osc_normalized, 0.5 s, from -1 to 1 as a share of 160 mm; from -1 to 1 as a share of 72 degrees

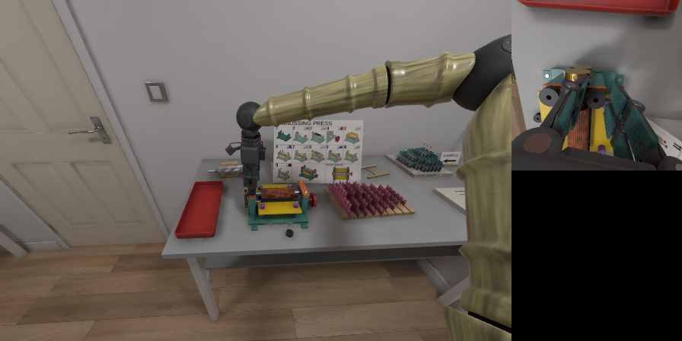R 653 -9 132, 0 0 -100, 98 -22 0, 34. Base. Camera 139 -4 510, 83 -3 -55, -4 -100 0

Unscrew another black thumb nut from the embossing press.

[0.000, -0.001, 0.000, 0.001, 0.003, -0.832, 0.40, 0.000, 0.000, 0.000]
